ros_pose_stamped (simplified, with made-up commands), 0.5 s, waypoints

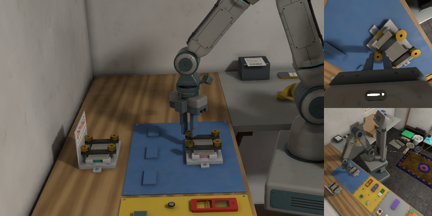R 422 65 858, 0 0 -100, -92 40 0, 25. Camera 40 1336 1484, 32 -87 -38, -94 -33 -5
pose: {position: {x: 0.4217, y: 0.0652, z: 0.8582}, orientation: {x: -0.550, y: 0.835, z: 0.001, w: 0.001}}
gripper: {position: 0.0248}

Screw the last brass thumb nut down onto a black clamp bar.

pose: {position: {x: 0.4215, y: 0.0653, z: 0.8592}, orientation: {x: -0.295, y: 0.956, z: 0.000, w: 0.002}}
gripper: {position: 0.0392}
